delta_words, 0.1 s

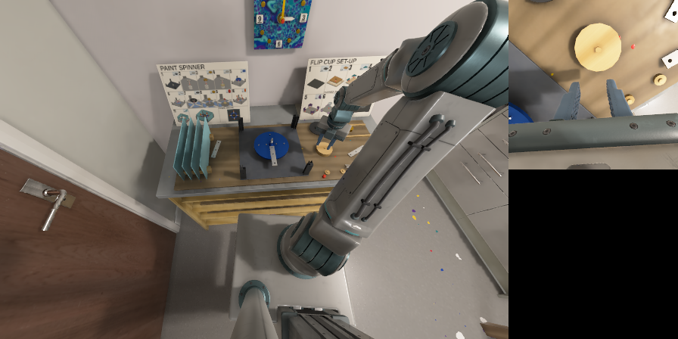R 299 568 466, 0 100 0, 85 0 -53, 35. Base. Camera 660, 0 86 51, 100 0 0

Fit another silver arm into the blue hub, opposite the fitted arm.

R right 56 down 1 away 4 cw 10 B500500500
